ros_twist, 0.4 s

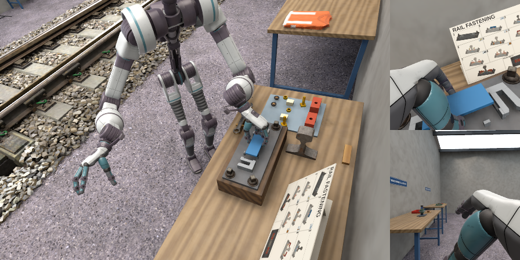R 613 -670 274, 77 -22 -60, 21 -79 57, 119, tips 21 -14 152, 30 130 154, 6 130 155. L 722 61 170, 22 -17 -96, -81 -59 -8, 31, tips 21 -22 153, 22 -93 154, 9 -55 79. Base. Camera 1362 -418 1112, -67 20 -71, 44 88 -17

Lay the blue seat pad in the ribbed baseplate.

right_twist: {linear: {x: 0.000, y: 0.000, z: 0.000}, angular: {x: 0.00, y: 0.00, z: 0.00}}
right_gripper: {position: 0.119}
right_thumb: {thumb_x: 0.000, thumb_y: 0.000, thumb_z: 0.000}
right_index: {index_x: 0.000, index_y: 0.000, index_z: 0.000}
right_middle: {middle_x: 0.000, middle_y: 0.000, middle_z: 0.000}
left_twist: {linear: {x: -0.011, y: -0.019, z: -0.022}, angular: {x: 0.00, y: 0.00, z: 0.00}}
left_gripper: {position: 0.016}
left_thumb: {thumb_x: 0.000, thumb_y: 0.000, thumb_z: 0.000}
left_index: {index_x: 0.000, index_y: 0.000, index_z: 0.000}
left_middle: {middle_x: 0.000, middle_y: 0.000, middle_z: 0.000}
cmd_vel: {linear: {x: 0.000, y: 0.000}, angular: {z: 0.000}}
